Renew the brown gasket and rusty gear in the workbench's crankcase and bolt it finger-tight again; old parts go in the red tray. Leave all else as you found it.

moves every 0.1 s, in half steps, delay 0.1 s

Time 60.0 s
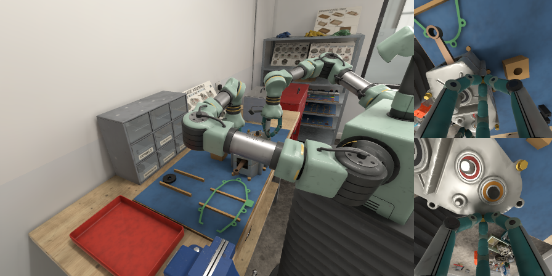C529 R568610456500600499545501589006t500489646i510505646m491506646e633540480 L523609435500600500402500521006t500511646i509494646m491494647e493560372

R500498500500354500500 L502498498500350500500
R500498500500354500500 L500498498500350500500
R500498500500354500500i496498498m505497497 L502500498500350500500m505506496
R500498500500354502500 L502498498500352500500
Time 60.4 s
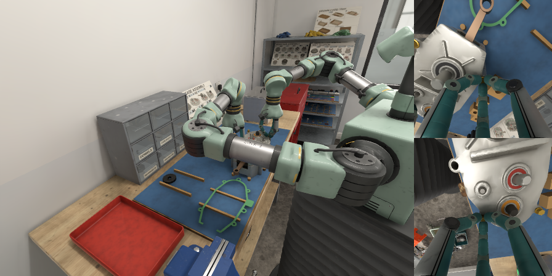C529 R568610456500600499461501592006t500489647i510505646m491506646e633538480 L523609435500600501422500438006t500511646i510494646m491494647e493566373

R502498500500354502500 L502498498500352500500
R502498500500362502500 L502498498500360500500e505540514
R502498498502402500500 L502498498500400500500
R502498498502448500500 L502500498500446500500
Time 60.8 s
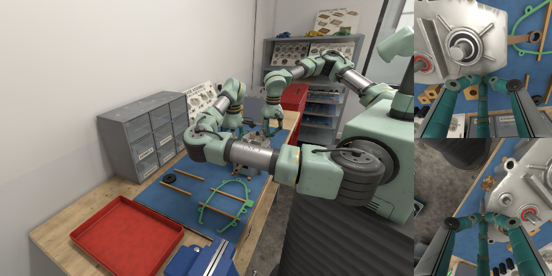C529 R568610456500600499404500526006t500489647i510506647m491505646e634537479 L523609435500600500503500400006t500511646i510494646m491495646e493573376

hold
Lt500497498i497502499m504504497
hold
R502498500500502500500t500504499i497497498m504497498 L502498498500502500500t500497499m504504498
R502498498500508500500t500501499i499499499m501499499 L502498498500508500500t500499500i499500500m501501500
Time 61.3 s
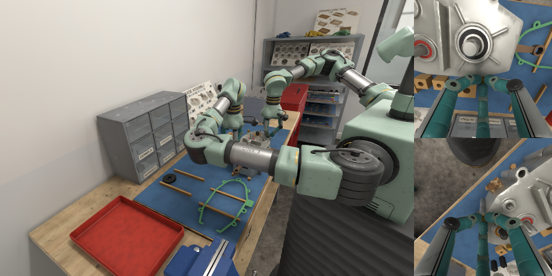C529 R568610456500600500402500519006t500489646i510506647m491505646e633537479 L523609435500600500510501401006t500511646i510494646m491495646e494574376

R502498498500522500500t500499500i501500500m499500500 L502498498500522500500t500501500i501499500m499500500
R502498498500562500500t500498500i502501500m498501500 L502498498500562500500t500502500i502499500m498499500
R502498498500602500500t500497500i503502500m497502500 L502498498500604500500t500503500i503498500m497499500
R502498498500632500500t500496500i504503500m496502500 L502498498500634500500t500504500i504498500m497498500
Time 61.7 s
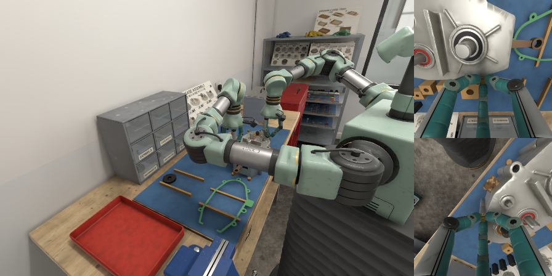C529 R568610456500600500412500547011t500487647i512507647m489506646e633537479 L523609435500600500481500402011t500513646i512493647m489494647e493572375

R502498498500640500500t500495500m496502500 L502496498500644500500t500505500i504498500m496497500
R502498498500642500500m496502500 L502496498500646500500
R502498500500644500500 L502496498500648500500
R502498500500644500500m498501501 L502498500500648500500
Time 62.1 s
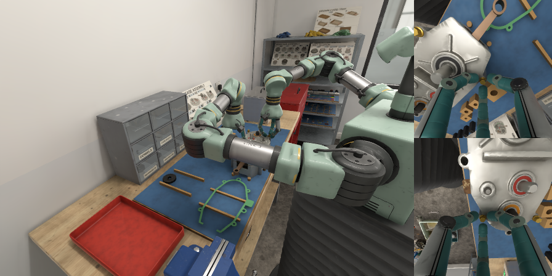C529 R568610456500600500466500594019t500482647i515509647m485508646e633538480 L523609435500600500419500441019t500518646i515491647m485491646e493567374

R502498498500644500500 L502498500500648500500
R502498498500644500500 L502498498500648500500
R502498498500644500500 L502496498502648500500m499500500
R502498498500644500500 L502496498502648500500e502480498
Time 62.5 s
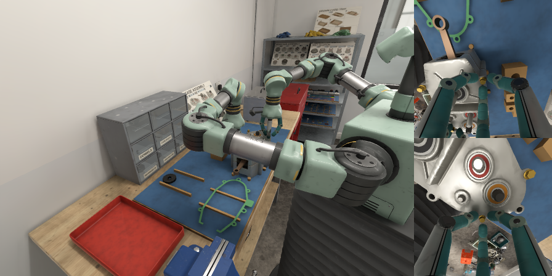C529 R568610456500600500548500588021t500482647i516509647m484509647e633540480 L523609435500600500403500525020t500518646i516491647m485491647e493561372

R502498498500644500500 L502496498500646500500
R502498498500644500500 L502496498500646500500
R502498498500644500500 L502498498500646500500
R502498498500644500500 L502498500502648500500
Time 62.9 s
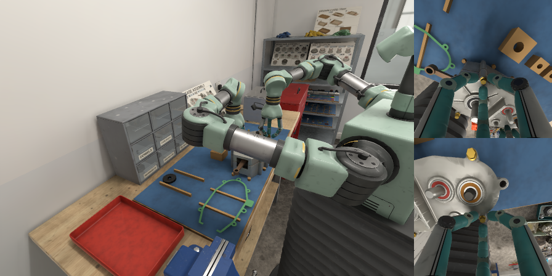C529 R568610456500600500599500511021t500482647i516509647m484509647e633543482 L523609435500600500466500594021t500518646i516491647m484491647e493555371

R502498498500644500500 L502498498500648500500
R502498498500644500500 L502498498500648500500
R502498498500644500500 L502498498500648500500
R502498498500644500500 L502496498502648500500
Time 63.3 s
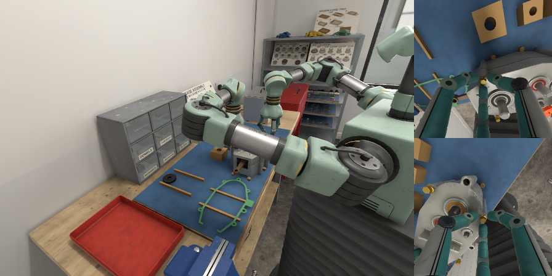C529 R568610456500600500581500441020t500482647i516509647m484509647e633545482 L523609435500600500541500591021t500518646i516491647m484491647e494552371

R502498498500644500500 L502496498502648500500
R502498498500644498500 L502496498500648500500
R502498498498644500500 L502498498500646500500
R502498500500644500500 L502498500500648500500
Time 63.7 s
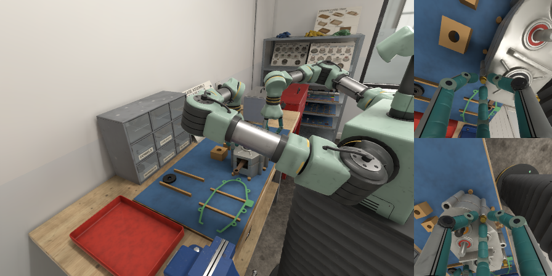C529 R568610456500600500508500400020t500482647i516509647m484509647e633548483 L523609435500600500596500527021t500518646i516491647m484491647e495548370

R502498500500644500500 L502498498500648500500
R502498498500644498500 L502496498500648500500
R502498498500644500500 L502496498500646500500
R502498498500644500500 L502496498500646500500
